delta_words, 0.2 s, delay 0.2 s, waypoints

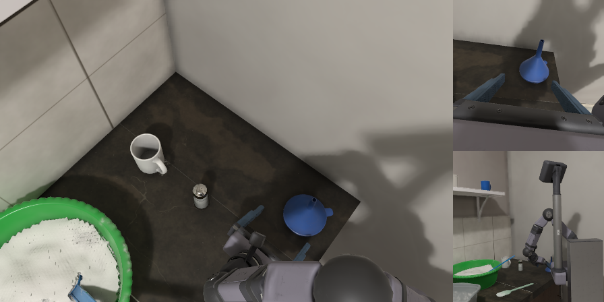R 140 936 252, 51 62 59, 75 1 -66, 128. Camera 985, 1 90 44, 100 -1 0

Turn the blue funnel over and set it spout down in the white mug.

R right 26 down 4 away 24 tipnear 1 cw 2 tipleft 1
